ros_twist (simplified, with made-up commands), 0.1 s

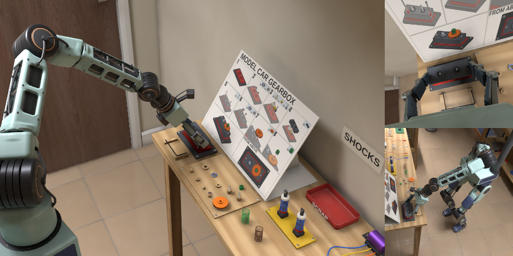R 665 124 38, 54 -14 -83, -25 -97 0, 111. Base. Camera -190 -873 1104, 50 60 -62, 76 -65 -1

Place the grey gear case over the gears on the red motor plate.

twist: {linear: {x: 0.002, y: 0.003, z: -0.026}, angular: {x: 0.00, y: 0.00, z: 0.00}}
gripper: {position: 0.103}
cmd_vel: {linear: {x: 0.000, y: 0.000}, angular: {z: 0.00}}
